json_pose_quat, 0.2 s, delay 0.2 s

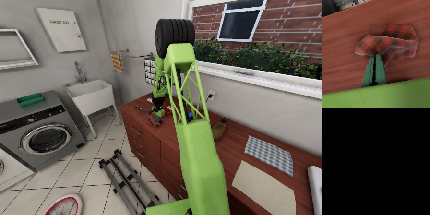R 744 79 27, 0 1 -100, 80 60 0, 2. Base. Head -10 35. Camera 27 179 675, 81 -14 -57, -17 -98 0
{"arm": {"position": [0.744, 0.079, 0.027], "rotation": [0.002, -0.447, -0.894, -0.002], "gripper": 0.002}, "base": [0.000, 0.000, 0.000], "head": [-0.176, 0.605]}

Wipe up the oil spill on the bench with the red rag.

{"arm": {"position": [0.754, 0.087, -0.003], "rotation": [0.002, -0.447, -0.894, -0.001], "gripper": 0.005}, "head": [-0.178, 0.604]}
